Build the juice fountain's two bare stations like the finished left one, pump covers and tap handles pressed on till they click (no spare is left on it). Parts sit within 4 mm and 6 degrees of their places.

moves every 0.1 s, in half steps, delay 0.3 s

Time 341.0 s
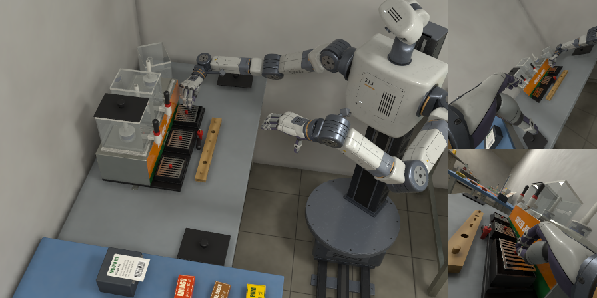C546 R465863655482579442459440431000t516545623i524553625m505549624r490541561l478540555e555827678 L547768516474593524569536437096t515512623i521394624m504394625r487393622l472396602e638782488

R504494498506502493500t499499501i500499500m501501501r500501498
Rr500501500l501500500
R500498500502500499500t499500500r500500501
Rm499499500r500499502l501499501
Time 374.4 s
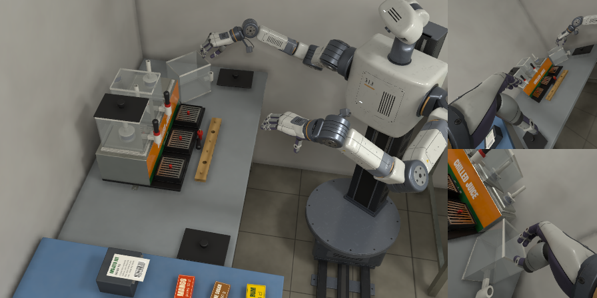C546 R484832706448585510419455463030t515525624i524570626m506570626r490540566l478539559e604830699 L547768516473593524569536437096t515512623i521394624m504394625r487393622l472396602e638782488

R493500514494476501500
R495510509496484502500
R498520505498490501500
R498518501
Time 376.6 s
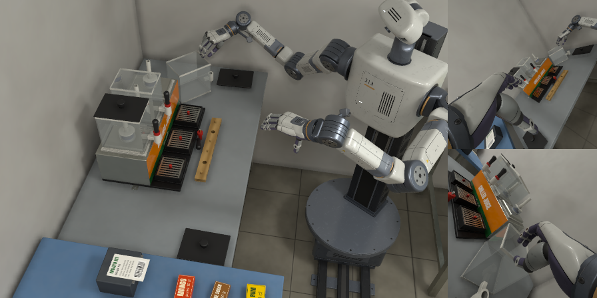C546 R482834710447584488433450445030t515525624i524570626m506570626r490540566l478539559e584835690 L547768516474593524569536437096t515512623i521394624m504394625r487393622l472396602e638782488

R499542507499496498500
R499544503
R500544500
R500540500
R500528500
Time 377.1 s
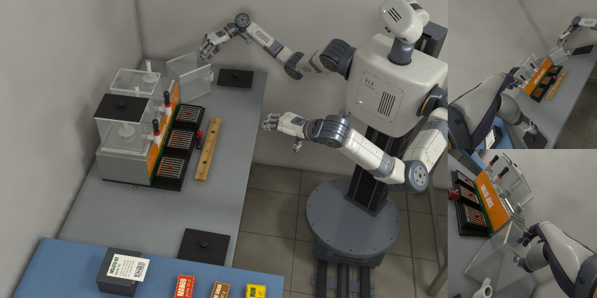C546 R482839711448585487434451444030t515525624i524570626m506570626r490540566l478539559e584835690 L547768516474593524569536437096t515512623i521394624m504394625r487393622l472396602e638782488

R500516500
hold
R502502499
hold
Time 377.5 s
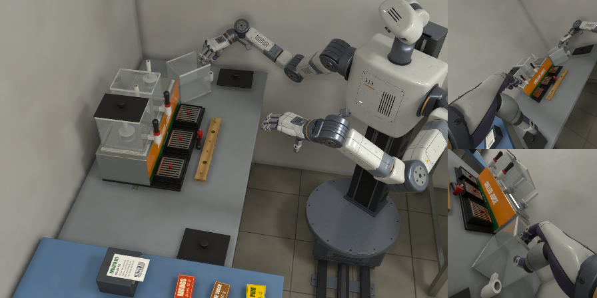C546 R482847711448585486434451443030t515525624i524570626m506570626r490540566l478539559e584837688 L547768516474593524569536437096t515512623i521394624m504394625r487393622l472396602e638782488

hold
hold
Rt500505500i500494500m500495500
hold
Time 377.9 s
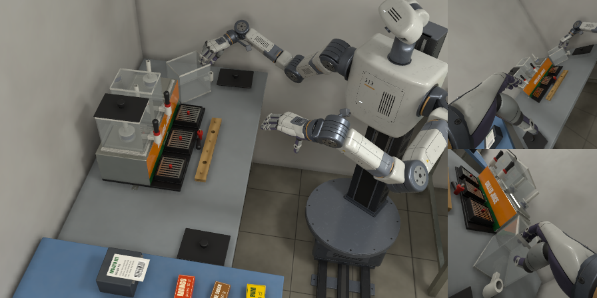C546 R482848711448585487434451443030t515525624i524570626m506570626r490540566l478539559e584837688 L547768516474593524569536437096t515512623i521394624m504394625r487393622l472396602e638782488

Ri500494500m500495500
Rt500504500i500494500m500494500
Rt500503500i500494500m500495500
Rt500503500i500494500m500494500
Rt500504500i500494499m500494499
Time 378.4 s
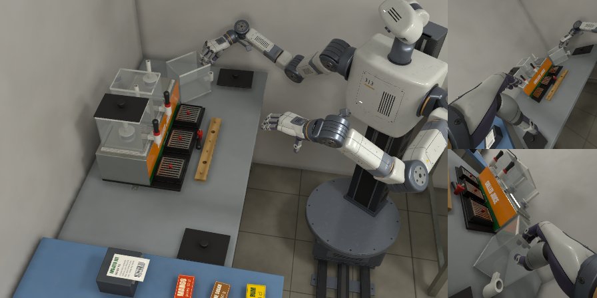C546 R482848711448585487434451443020t515529624i524563626m506564626r490540566l478539559e584837688 L547768516474593524569536437096t515512623i521394624m504394625r487393622l472396602e638782488

Rt500504500i500499499m500494499
Rt500504500m500495500
Rt500504500m500496500
Rt500504500m500498500
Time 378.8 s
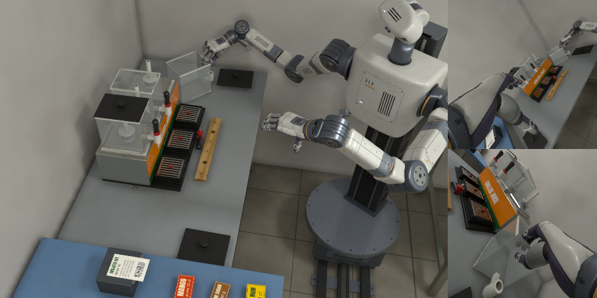C546 R482847711448585487434451443009t515533624i524557626m506557625r490540566l478539559e584837688 L547768516474593524569536437096t515512623i521394624m504394625r487393622l472396602e638782488

Rt500503500i500501500m500501499
Rt501507498i499497500m500496498r500500499
Rt501514495i498494498m500491496r500500497l501500497
Rt502519492i498491497m499488495
Rm499488494r500500497
Rt502519493i499493498m499488494r500500497l501500498
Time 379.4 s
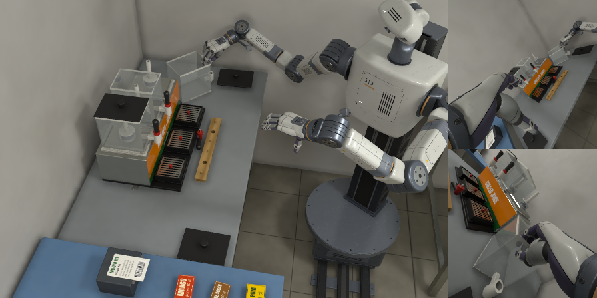C546 R482848711448585487434451443004t515538625i524558625m506555625r490540566l478539559e584837688 L547768516474593524569536437096t515512623i521394624m504394625r487393622l472396602e638782488

R500500500500500500500t502518493r500500497l501500498
Rr500500497l500500498
R500500500t502518492r500500497l500500498
hold
R500498500m499488493r500501497l500501498
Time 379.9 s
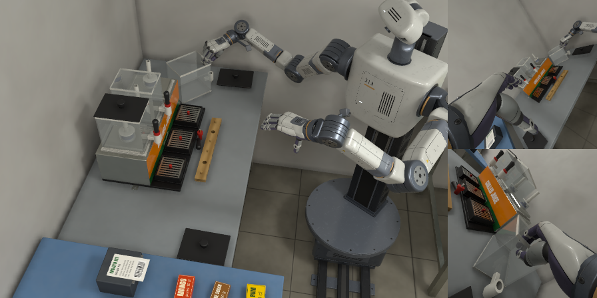C546 R482848711449585487434451443000t515540624i523555624m507554625r490540561l479539555e584837688 L547768516474593524569536437096t515512623i521394624m504394625r487393622l472396602e638782488

R501488502
R501476502
R500466500i499495498r499501499l500501499
R502466499
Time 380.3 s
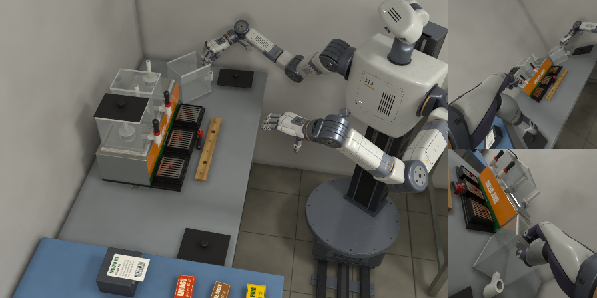C546 R482848711449585487434451443000t515540624i523555624m507553625r491540559l479540553e584837688 L547768516474593524569536437096t515512623i521394624m504394625r487393622l472396602e638782488

R502472499499500503500
R502482499m496487492r500501499l500501499
R500490500
hold
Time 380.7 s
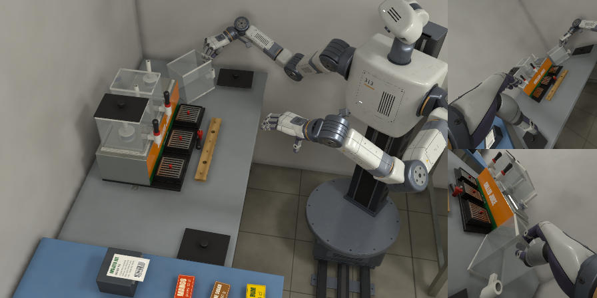C546 R482843711449585487433452443000t516539624i523554624m509554626r490541557l478541552e584835689 L547768516474593524569536437096t515512623i521394624m504394625r487393622l472396602e638782488

R501496502499500503500i499496499m495485492r500501500
hold
hold
hold
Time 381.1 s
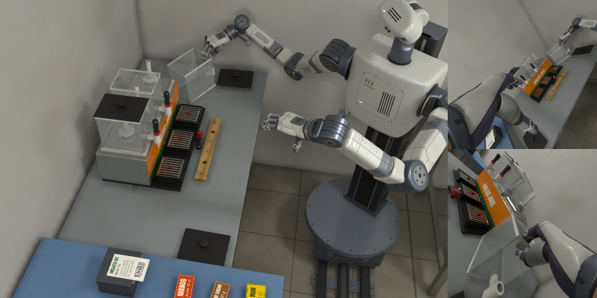C546 R482841711449585487434451443000t516539624i523554624m509554626r490542556l478542551e584835690 L547768516474593524569536437096t515512623i521394624m504394625r487393622l472396602e638782488

R502476499
R505452497
R514438496
R526442494t502520492i500497498m496484490
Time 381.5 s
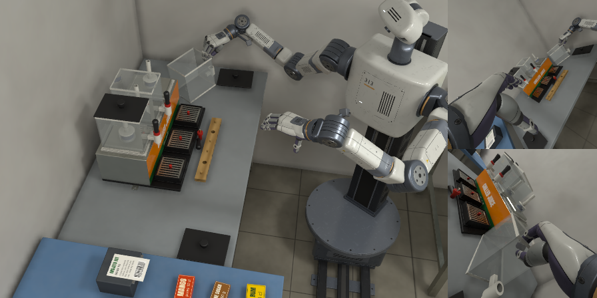C546 R482841712448585487434451443000t516539624i523554624m509554626r490543556l478542551e584835690 L547768516474593524569536437096t515512623i521394624m504394625r487393622l472396602e638782488

R543452493
R555462490
R561470484498502501500t505519492i500497499m501487492
R558474482499504503500m502489494
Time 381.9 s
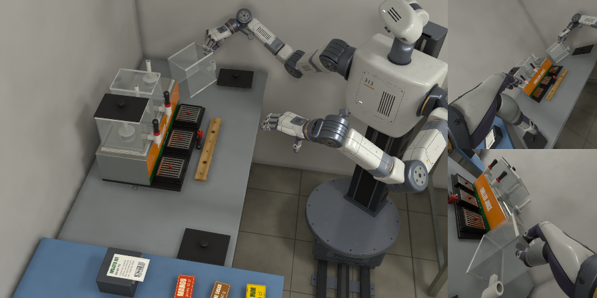C546 R485831711448585487434451443000t515539624i523554624m508554626r490543556l478542551e585833692 L547768516474593524569536437096t515512623i521394624m504394625r487393622l472396602e638782488

R545472474499506503500
R527468467500508504500t501519493i499495499m498488493
R504460458500514504500
R489452448500520504500m499485491
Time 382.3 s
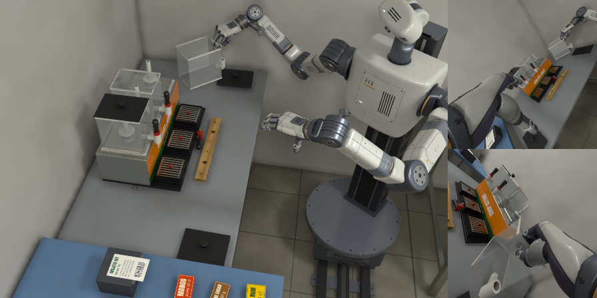C546 R496825708448584488433451444000t516539624i524556624m507552625r490543556l478542551e593836691 L547768516474593524569536437096t515512623i521394624m504394625r487393622l472396602e638782488

R473440433501526506500
R464432424502530508500
R457426419502532510500t505520492m502487493
R456424417502534510500
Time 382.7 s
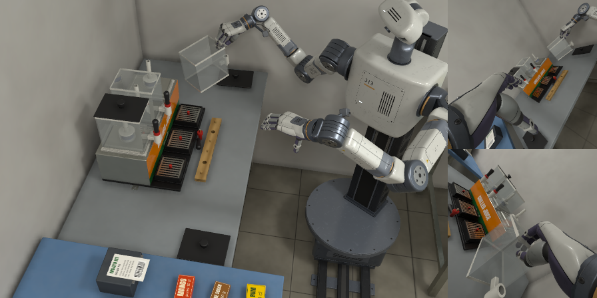C546 R498817701446584493429450451001t514539624i524555625m504554626r490543556l478542551e596839689 L547768516474593524569536437096t515512623i521394624m504394625r487393622l472396602e638782488

R459426418502534508500
R459424418502534508500
R458426420502532510500
R457426419504532509500
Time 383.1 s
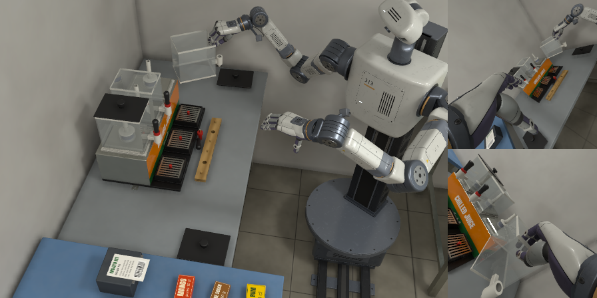C546 R490804686442581507422447465000t514538624i524555624m503553626r490543556l478542551e589838689 L547768516474593524569536437096t515512623i521394624m504394625r487393622l472396602e638782488

R457426419504534509500
R457426419502534508500
R457426419502534508500
R458426420502532508500
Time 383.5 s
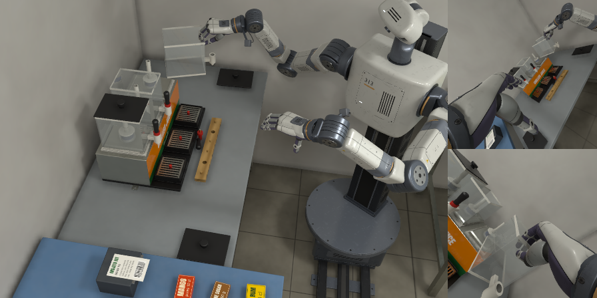C546 R481790670442578521419445482001t514539624i524555624m504553626r490543556l478542551e573829690 L547768516474593524569536437096t515512623i521394624m504394625r487393622l472396602e638782488

R459434431504528509500m501486491
R457446443503524507500
R454460458503520505500
R447472472501516506500
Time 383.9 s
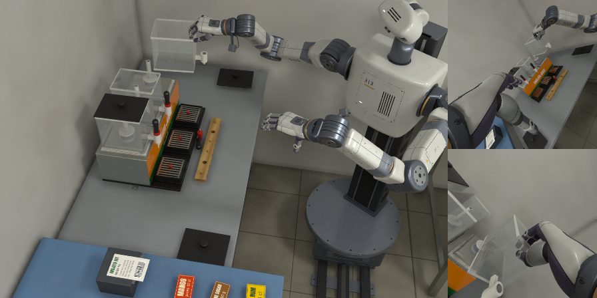C546 R472775655446576536419442500001t514538624i524555624m504553626r490543556l478542551e553807690 L547768516474593524569536437096t515512623i521394624m504394625r487393622l472396602e638782488

R436488486
R428498497502504504500
R429506505
R437508508
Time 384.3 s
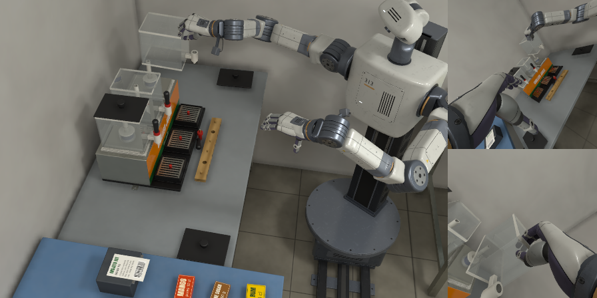C546 R463767646449574545422439511001t515538624i524555624m506554626r490543556l478542551e543783687 L547768516474593524569536437096t515512623i521394624m504394625r487393622l472396602e638782488

R461506505
R481500502
hold
R500498500
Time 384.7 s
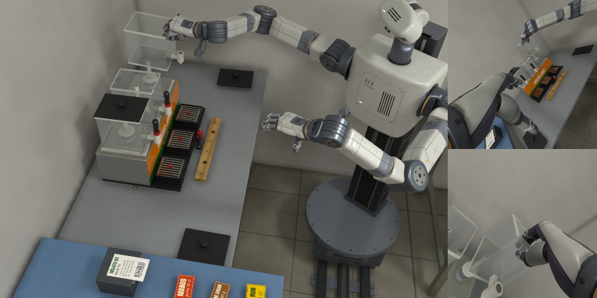C546 R449768647450573546422438513001t515538624i524555624m506554626r490543556l478542551e541772685 L547768516474593524569536437096t515512623i521394624m504394625r487393622l472396602e638782488

hold
hold
hold
hold
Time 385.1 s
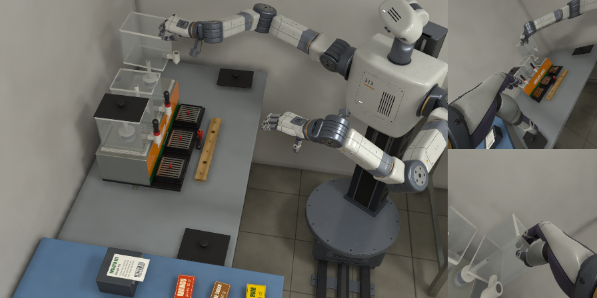C546 R446768647449573546422438513001t515538624i524555624m506554626r490543556l478542551e541771684 L547768516474593524569536437096t515512623i521394624m504394625r487393622l472396602e638782488

Rt503519492m499485490
R502496499
R504496498
Rm496484490
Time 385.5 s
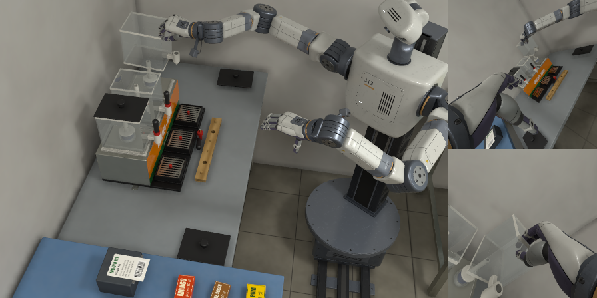C546 R446769647449573546422438513001t515538624i524555624m506554626r490543556l478542551e541771684 L547768516474593524569536437096t515512623i521394624m504394625r487393622l472396602e638782488

hold
hold
R500496500507500501500
R501498502513500500500
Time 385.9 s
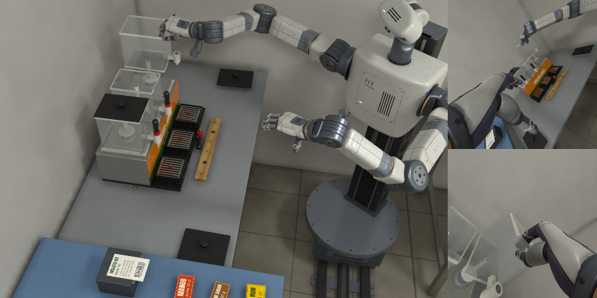C546 R446768647449573546422438513001t516538624i524555624m509554626r490543556l478542551e541771684 L547768516474593524569536437096t515512623i521394624m504394625r487393622l472396602e638782488

R501506502512498501500
R500520500508498503500
R500540500t503519493i499497499m496483489
R500558500
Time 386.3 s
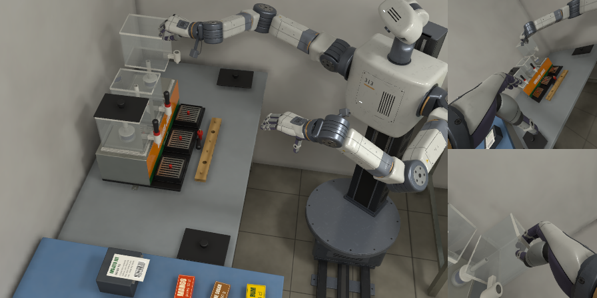C546 R446768647450571549422438510001t516538624i524555624m508554626r490543556l478542551e541771684 L547768516474593524569536437096t515512623i521394624m504394625r487393622l472396602e638782488

R500570500
R502572499
R502574499
R502572499
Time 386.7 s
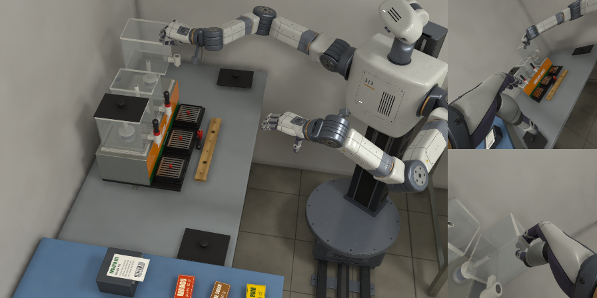C546 R446776647449570551422437507001t516538624i524555625m508554626r490543556l478542551e541775685 L547768516474593524569536437096t515512623i521394624m504394625r487393622l472396602e638782488

R502568499
R502556499
R502536499
R502516499
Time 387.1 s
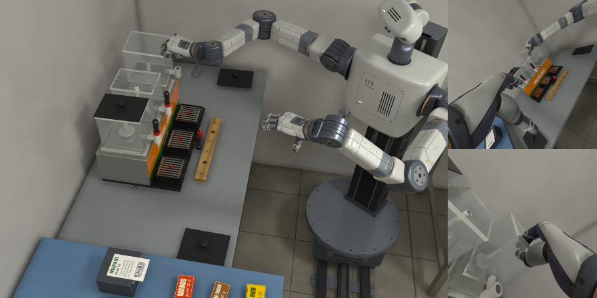C546 R446791647449570550422437507001t516538624i524555625m508554626r490543556l478542551e542780686 L547768516474593524569536437096t515512623i521394624m504394625r487393622l472396602e638782488

R502502499
hold
hold
R500498500
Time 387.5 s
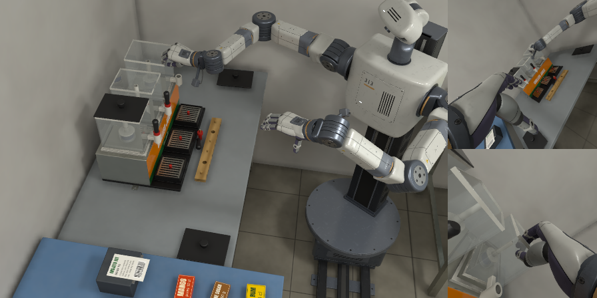C546 R446799647449570550422438507001t516538624i524555625m508554626r490543556l478542551e543782687 L547768516474593524569536437096t515512623i521394624m504394625r487393622l472396602e638782488

hold
hold
hold
R503504496
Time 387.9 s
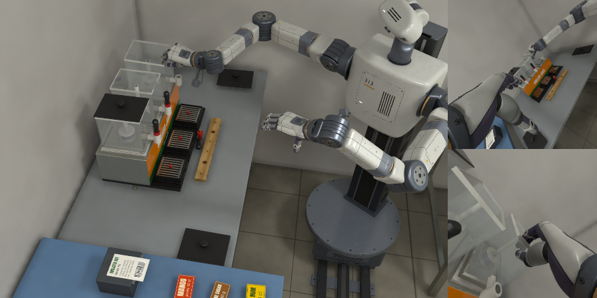C546 R446800647449570550422438507001t516538624i524555625m508554626r490543556l478542551e543782687 L547768516474593524569536437096t515512623i521394624m504394625r487393622l472396602e638782488

R503510496500500504500
R501516497
R500516500
R496510502
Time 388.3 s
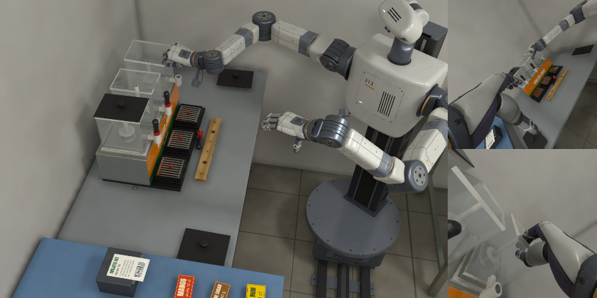C546 R446800647449570550422438508001t516538624i524555625m508554626r490543556l478542551e543782687 L547768516474593524569536437096t515512623i521394624m504394625r487393622l472396602e638782488

R493504503
R494498507
R498498510e503506507
R499498512497500499500t504519493i500497499m497483489
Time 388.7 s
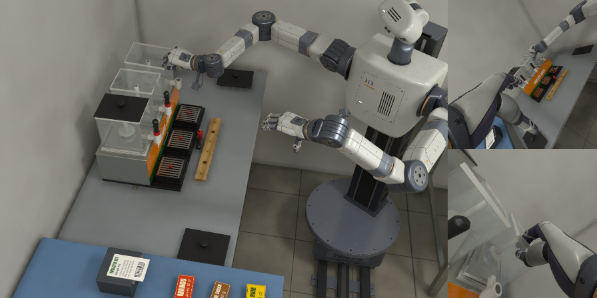C546 R446803647448569550423437508001t516538624i524555625m508554626r490543556l478542551e542782687 L547768516474593524569536437096t515512623i521394624m504394625r487393622l472396602e638782488

R496498515492500497500
R494498516489500496500
R495500513489500496500
R498502505i499498500m499484490
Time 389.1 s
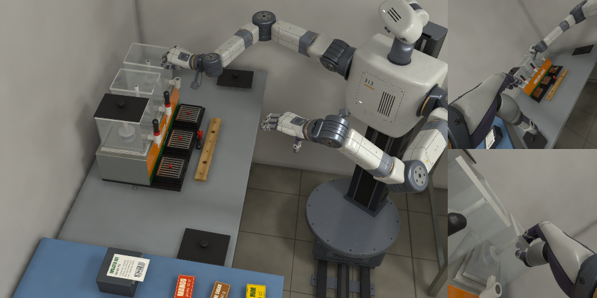C546 R445804649449570550423437508001t516538624i524556625m507554626r490543556l478542551e543782687 L547768516474593524569536437096t515512623i521394624m504394625r487393622l472396602e638782488

R503504501
R503504496
R503502496i499495498m496483489
hold
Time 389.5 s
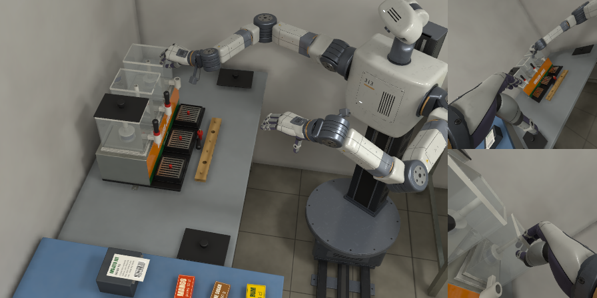C546 R444804651451575544420441513001t515538624i524556625m506554626r490543556l478542551e544785688 L547768516474593524569536437096t515512623i521394624m504394625r487393622l472396602e638782488

hold
hold
hold
hold
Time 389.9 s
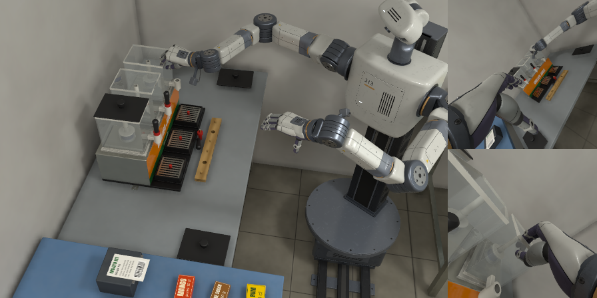C546 R444805651451575545421441512001t516538624i524556625m508554626r490543556l478542551e544785688 L547768516474593524569536437096t515512623i521394624m504394625r487393622l472396602e638782488

R500500500
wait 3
R500500500500500500500t502509497i500499500m498491495
R500496500t501500500i500499500m500499500
R500476500t500498500i500502500m500502500
R502454499t500496500i500504500m501504500
R505444497t500491499i500511500m500514498r500499502l500499501
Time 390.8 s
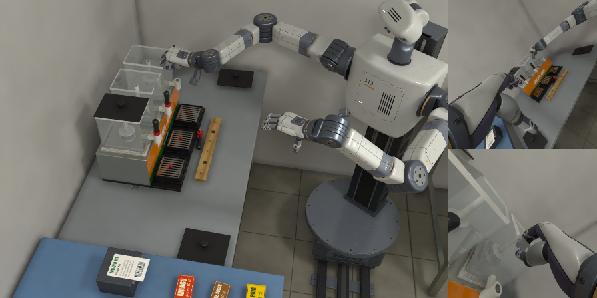C546 R444805651451575544420441512002t516538624i524556625m507554626r490543556l478542551e544785688 L547768516474593524569536437096t515512623i521394624m504394625r487393622l472396602e638782488

R510452498t499482499i500515500m499521497r500498504l501498505
R522466496t499487500i500512500m499516498r500499503l500498503
R538476495m499507500r500499507l501498506
R557484491m499499501r500499505
